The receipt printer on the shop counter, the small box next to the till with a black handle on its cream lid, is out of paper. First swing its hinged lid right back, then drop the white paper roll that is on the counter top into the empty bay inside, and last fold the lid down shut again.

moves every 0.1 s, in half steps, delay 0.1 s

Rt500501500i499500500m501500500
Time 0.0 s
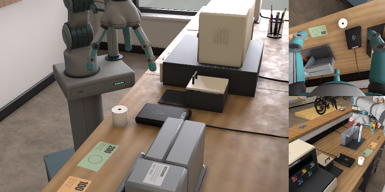C528 R479605501500600500591500542184t500394679i591553679m409553679e440545601

R503502503501498498500t500512500i490494500m510494500
R508506510499492496500
R514512518496486493500t500511499i491495499m509495499
R520516526494480490500t500507499i491495499m509495499
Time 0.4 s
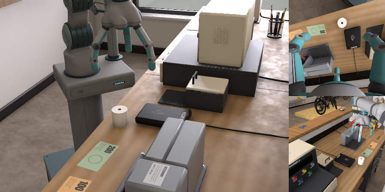C528 R480606503502600499589498545169t500406679i582547679m418547679e439545602

R525520531494476490500t500506500i490494500m510495500
R528522534493472488500t500505500i490494500m510494500
R530526537491470487500t500506500i489494500m511494500
R529524539491470487500t500507500i490494500m510494500
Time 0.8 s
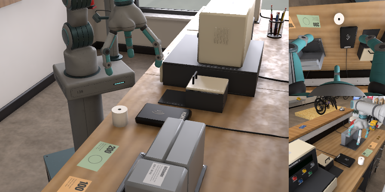C528 R486611510511599495578494562147t500413679i571541679m429541679e436542610

R529524539491470487500t500508500i490494500m510494500
R530524537489472487500t500508500i490494500m510494500
R530526537489472487500t500509500i491495500m509495500
R531526537489470487500t500509500i496498500m504497500
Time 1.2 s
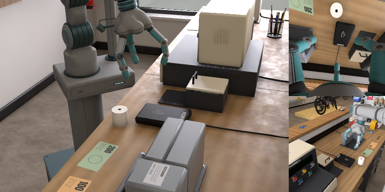C528 R494617518522597491561493579122t500423679i558534679m442534679e431539619

R530526537487470488500t500509500i497498500m503498500
R529524539487472488500t500509500
R529526539487472488500t500499500i498499500m502499500
R530526537484472490500t500508499i486492498m514492498
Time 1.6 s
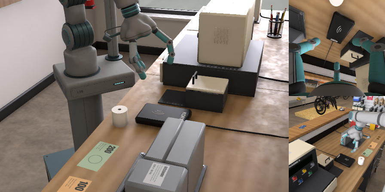C528 R501623526533594488541497591108t500434679i555531679m445532679e427538626

R531524537482474489500t500501500i499499500m501499500
R530526537482474489500t500513499i488493498m512493498
R530526537482474489500t500501501i507504501m493504501
R530526537482474491500
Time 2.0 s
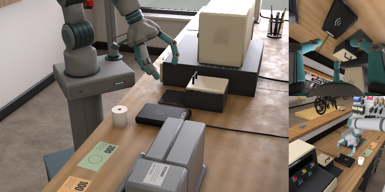C528 R508629534543589483521508597091t500441678i546527678m454527678e422538632

R529526539482474491500m492505501
R530526537482474491500t500498500
R528524534482476491500
R523520529484480492500
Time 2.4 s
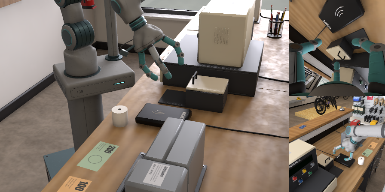C528 R516635542552583480502522598104t500438679i554531679m446531679e419538635

R517514521487486493500
R512512516491490495500
R508504510
hold
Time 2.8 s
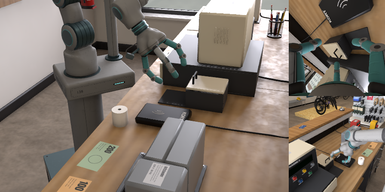C528 R519638547557579478493531595105t500438679i554531679m446531679e417539637

R500500500
hold
hold
R504508499
R511522497
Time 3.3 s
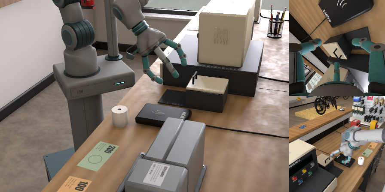C528 R520638547558579479494531595105t500438679i554531679m446531679e417539637

R518536496
R522546495
R524546494
R522540495
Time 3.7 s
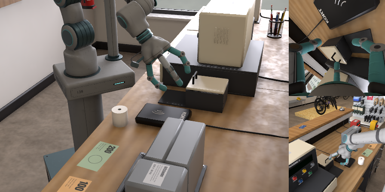C528 R524646546557579479493530595105t500438679i554531679m446531679e422539633

R518524496
R516500494499500502500
R516474494502500507500
R518454494505500512500
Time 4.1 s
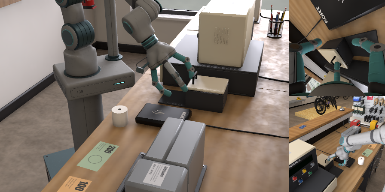C528 R528650545556580479493530595104t500438679i554531679m448532679e427540629

R530436489506500518500
R540426484508502523500m495498501
R551424480510502525500m494498501
R560430477509502527500
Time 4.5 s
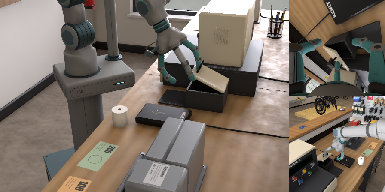C528 R534636542544588484489523597104t500438679i554531679m448532679e430539627

R566442476508502525500m496498500
R567456474508500523500
R565466474508500523500
R562478477507500519500m498500500
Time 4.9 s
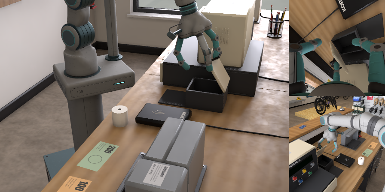C528 R548625537527596490485514598105t500438679i554531679m445530679e447544617

R557488480506500516500
R553492481504500516500
R550498482505500514500m499500500
R546502483505500512500
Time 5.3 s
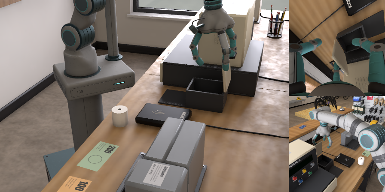C528 R560622533514599495484508598105t500438679i554531679m444530679e466554607

R540506484505500512500m500501500
R533506486504502509500m500501499
R523506490502502507500
R512502495m500500499
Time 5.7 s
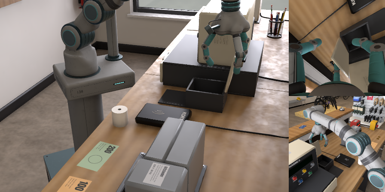C528 R567623530505600498484503599105t500438679i554531679m445532679e481570599

R504502499m499499500
hold
Rm497498501
R500496500m496498501
R502478499
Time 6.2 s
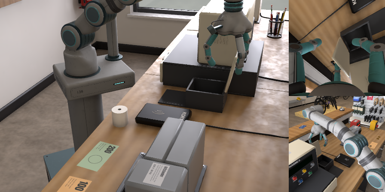C528 R568623530505600498484502599104t500438679i554531679m448533678e484574597

R507464498m495497501
R507460498
R502464499500500500500m499500500
R496468499t500508500i493496500m509497500
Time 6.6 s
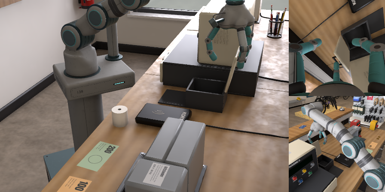C528 R569617529505600498484503599106t500438679i554531679m444530679e487580595

R486480498500502500500t500512500i490494500m512496500
R474490497502504501500t500512500i489494500m511495500
R463496498502504501500t500502499i497499499m503499499
R457510497500504500500t500512497i486492496m515492496
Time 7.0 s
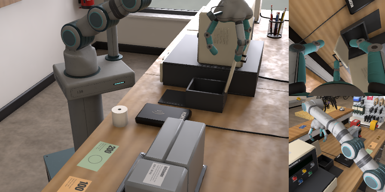C528 R566611529505600498485502599086t500448679i546526679m453526679e486578595

R455512498500506500500t500503499i497498499m504498499
R442514499500508500500t500514497i484490495m517491495
R424520496499508502500t500497502i504502502m497502502
R410522495499510502500
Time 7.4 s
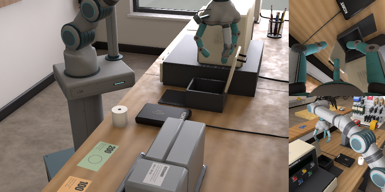C528 R556615529504600499490502599067t500456677i537521677m463521677e474563600

R404528495501512502500i508505503
R400528494501512502500
R398528494499512502500
R398530494499512502500
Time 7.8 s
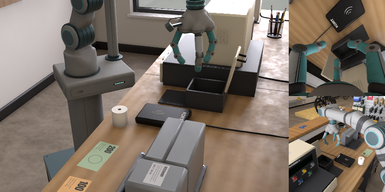C528 R535621527504600499498501600075t500452679i541524679m460523679e458551605

R399530492501512502500
R399534490501514502500
R400532486501514502500
R401534484501514504500
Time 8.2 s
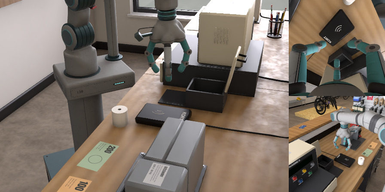C528 R512628526503600499508501600075t500452679i541524679m459524679e445544611

R403536483499516504500
R404538481499516502500
R404538479501516502500
R411540478501514504500
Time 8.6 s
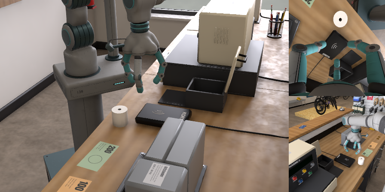C528 R490636522502600500520500598075t500452679i541524679m459524679e437542613

R424542482499512504500
R445540488499510502500
R469536494
R488524497499502502500
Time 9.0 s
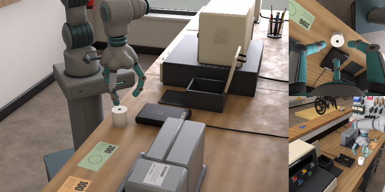C528 R473646518501600500529499596075t500452679i541524679m459524679e434542612

R498512499
hold
hold
hold
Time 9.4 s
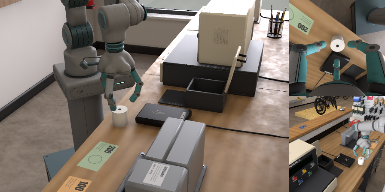C528 R472649518500600500530500595075t500452679i541524679m459524679e434543611

R500512500t500505500i496498500m504498500
R499526502
R501536504t500501500i499500500m501499500
R501536502t500504499i496497499m505497499
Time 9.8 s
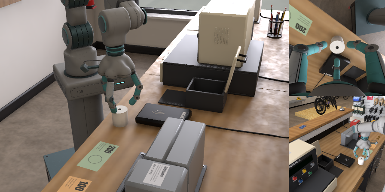C528 R471653518500600500530500595068t500457679i538522679m462522679e435543611

R501532502t500506500i497498500m504497500
R500522500t500505500
R500512500t500505500i497498501m504498500
Rt500505500i497498501m504498500
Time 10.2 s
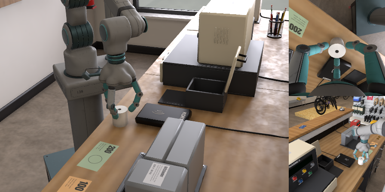C528 R472659518500600500530500595059t500461679i535520678m466519679e436544609

Rt500505500i496498500m504498500
Rt500505500i495497500m504498500
Rt500501500i495497500m504497500
Rt500504498i495497498m505497498
R500498500t500508496i490494495m510494495
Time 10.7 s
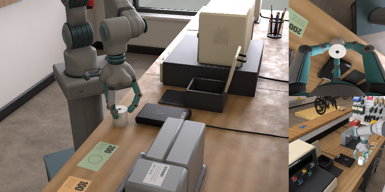C528 R472659518500600500530500595051t500465679i532518680m469518680e436544609

R500484500t500513494i484491492m516491492
R500464500t500513495
R500442500
R501430502
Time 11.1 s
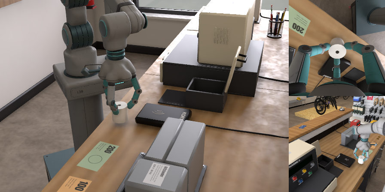C528 R472654518500600500530500595049t500467678i531518679m471517678e435544610

R511426505
R523432508
R537448516
R554466523
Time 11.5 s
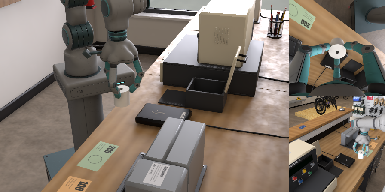C528 R475639520500600500530500595049t500467678i531518679m471517678e433542614

R571484529
R584494535
R591500539
R593502539
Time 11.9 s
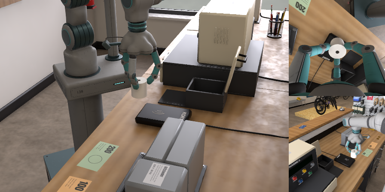C528 R492636527500600500530500595049t500467678i531518679m471517678e436542615

R593502539
R593500541
R593502539
R593502539
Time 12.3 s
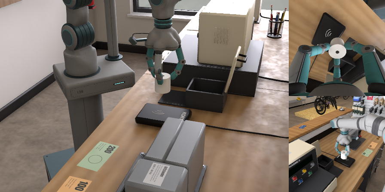C528 R513636536499600500530500595049t500467678i531518679m471517678e443543615

R591502539
R591500539
R593502539
R591502539
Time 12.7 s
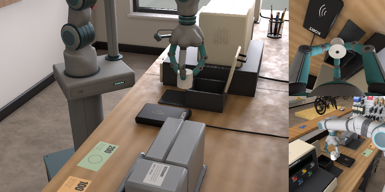C528 R534636544499600500530500595049t500467678i531518679m471517678e453547613

R580502536
R567500528
R551500520
R531502515
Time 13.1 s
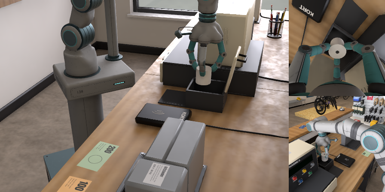C528 R551637551499600500530500595049t500467678i531518679m471517678e463552613

R514500508
R504498501t500511496m514490493
hold
hold
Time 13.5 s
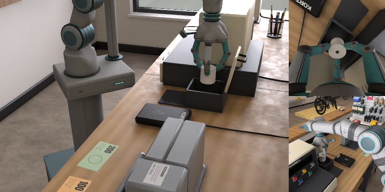C528 R554637553500600500530500595049t500467678i531518679m471517678e466553613

R500516500
R502536499
R502556499
R502566499
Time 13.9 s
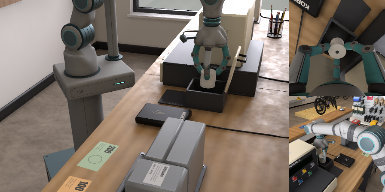C528 R554643552500600500530500595049t500467678i531518678m470517678e467554612

R501562498
R500548500
R500532500
R500524500t500509497i489494495m511493495e507496498
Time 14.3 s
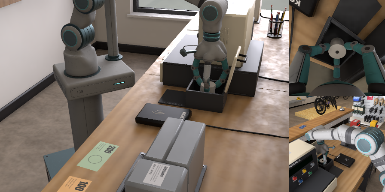C528 R554655552500600500530500595049t500467678i531518678m470517678e469556611

R500512500t500503499i496498499m504498499
Rt500499500i501501500m499501500
Rt500497500i503502500m497501500
Rm498501500
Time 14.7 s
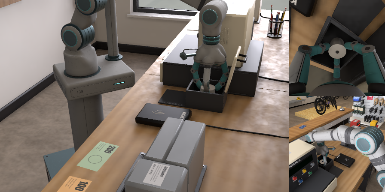C528 R554657552500600500530500595052t500465679i532519679m469518679e470556611

hold
R500500500t500499500i499500500
Rt500499500m499501500
Rt500499500
Rt500499500i500499500
Rt500499500i501500500
R500496500t500498500m499501500
R498482499i501501500
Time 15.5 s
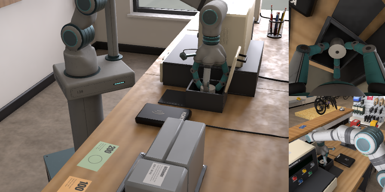C528 R554658552500600500530500595056t500462679i533519679m467519679e470556611

R498462499t500494500i505503500m495503500
R498438499500494500500t500487500i511507500m488507500
R501420498500486500500
R503406497500478500500
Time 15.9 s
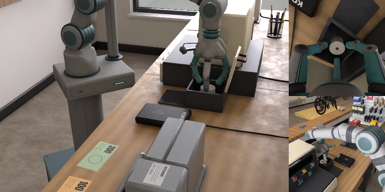C528 R554650552500600500528500596068t500455679i538522679m462522679e468554611

R505400495499474502500i503502500
R505396495499472502500
R507400496502472501500
R515412491502474501500
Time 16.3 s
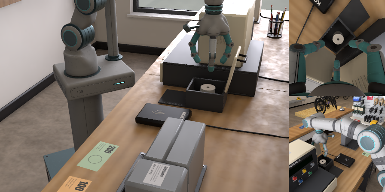C528 R555628551500600499510501600084t500448679i545526679m455526679e466553612

R524430486499478502500
R540456482499482502500
R551474478500486500500
R546494481502490501500
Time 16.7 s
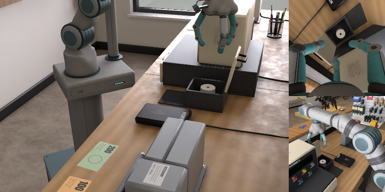C528 R560611548500600499492501600085t500448679i545526679m455526679e473558609

R535502486
R528506487500498500500
R528504487
R530506489500496500500
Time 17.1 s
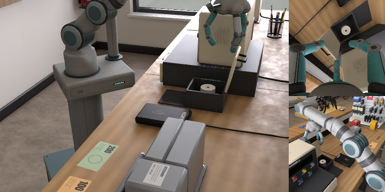C528 R569611545500600500487500599085t500448679i545526679m455526679e485571604

R523508492
R512510495e533570484
Re512530493
hold
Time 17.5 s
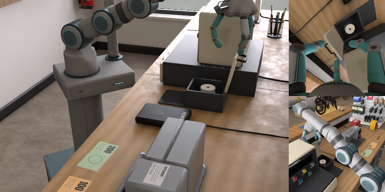C528 R573612543500600500485500599085t500448679i545526679m455526679e495588599

hold
R507504496499498496500e481460507
R512510495498498491500
R507516498497498489500
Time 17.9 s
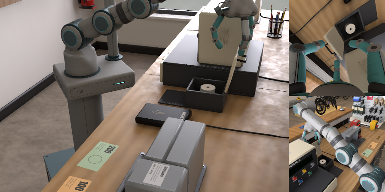C528 R574613543501600500485500599085t500448679i545526679m455526679e493585599

R505528497495498488500
R502534499495498486500
R493538502495500488500
R480532505
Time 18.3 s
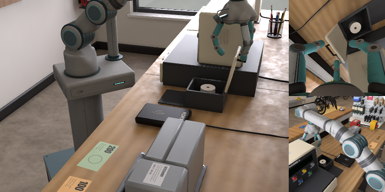C528 R576619542509600497483504599085t500448679i545526679m455526679e483569604

R468518512
R456504517501500502500
R440496521503500505500
R429500525504500509500
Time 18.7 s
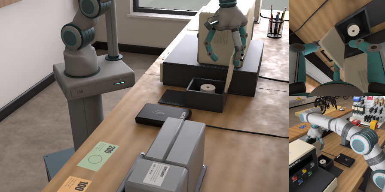C528 R569623545511599496484506599085t500448679i545526679m455526679e474559608

R426508528503500511500
R429520527503500511500
R431532525503500511500
R438544523504500509500
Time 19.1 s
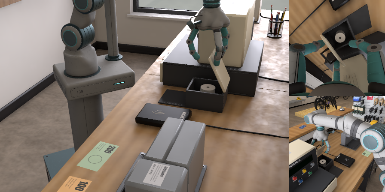C528 R553625550505600499484502599085t500448679i545526679m454526679e462550613

R445554521m501500500
R454558517
R465560514
R477554508m501500500
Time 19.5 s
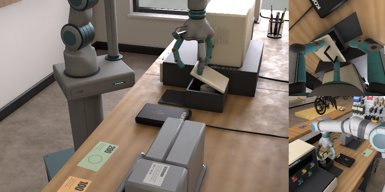C528 R541637555501600500483500599085t500448679i545526679m454526679e455546617

R486540505499500502500
R493526502
R498518501
R498512501
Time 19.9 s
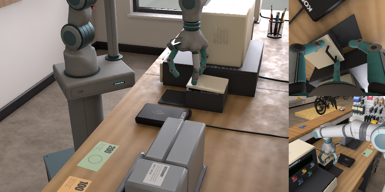C528 R537646556500600500483500599085t500448679i545526679m455526679e454546617

R498506501
hold
hold
R500488500
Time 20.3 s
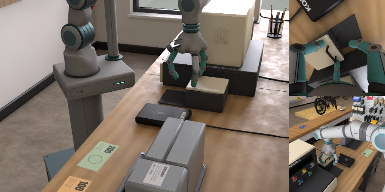C528 R537648557501600500483500599084t500448679i545526679m455526679e454546617

R500470500
R498448501
R491436504t500494500i506503500m495503500
R475428508t500488500i511506500m489506500
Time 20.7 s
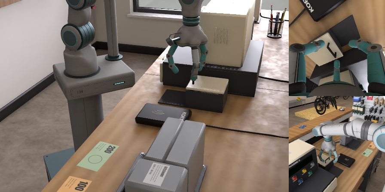C528 R536640557501600500483500599085t500448679i545526679m455526679e452545618

R464428511
R461436514t500493500m493504500
R461450514
R470464511
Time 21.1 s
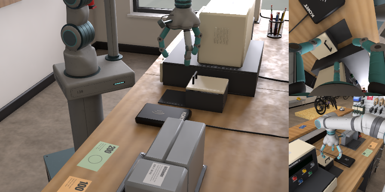C528 R529625560501600500483500599108t500436679i555532679m445532679e444541622

R482476506
R491488502
hold
hold
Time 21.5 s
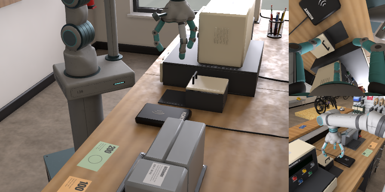C528 R525620561501600500483500599109t500436679i555532679m444532679e439540624

hold
hold
hold
hold
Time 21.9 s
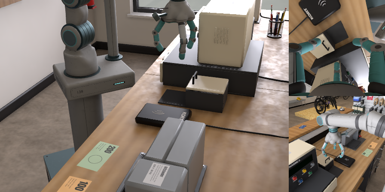C528 R525621561500600500483500599109t500436679i555532679m444532679e439540624

hold
hold
hold
hold
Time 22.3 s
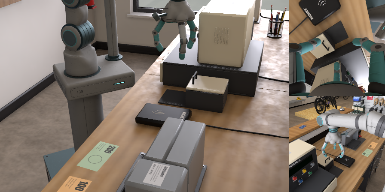C528 R525621561500600500483500599109t500436679i555532679m444532679e439540624

done
